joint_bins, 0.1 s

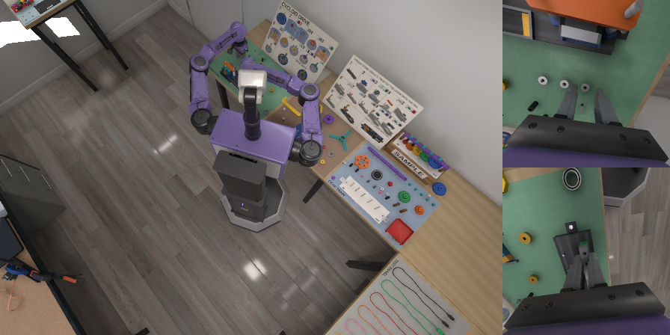R joints 89 -10 88 72 -57 -107 55, 426 158 68, 0 0 -100, -88 48 0, 13. L joints 95 32 70 53 -48 -94 19, 652 295 41, 0 0 -100, 47 88 0, 33. Torso joints 700. Base. Camera -390 -181 1374, 28 13 -95, 33 -94 -4

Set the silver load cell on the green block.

127 128 127 128 127 129 127 19 128 128 128 128 128 128 128 90 128 128 128 128
